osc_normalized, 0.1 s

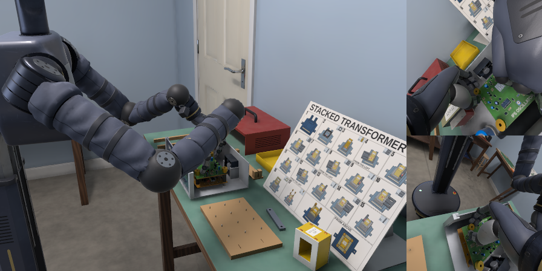R 459 -101 893, 0 0 -100, -74 67 0, 17, tips 14 30 124, 23 61 125, 6 63 125, -10 41 61, -22 40 55. L 533 15 892, -1 0 -100, -98 20 1, 19, tips 15 -30 124, 24 -64 126, 7 -64 125, -10 -40 66, -21 -39 59. Base. Camera 244 -1077 1397, 22 90 -37, 97 -24 -2

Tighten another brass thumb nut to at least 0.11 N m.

[0.000, 0.000, 0.000, 0.000, 0.001, 0.014, 0.76, 0.000, -0.011, -0.002, -0.002, 0.012, -0.002, 0.000, 0.013, -0.002, 0.000, 0.000, 0.000, 0.000, 0.000, 0.000, 0.000, 0.000, 0.000, 0.001, 0.000, 0.013, 0.80, 0.000, 0.000, 0.000, 0.000, 0.000, 0.000, 0.000, -0.006, 0.000, 0.000, 0.000, 0.000, 0.000, 0.000, 0.000, 0.000, 0.000, 0.000]
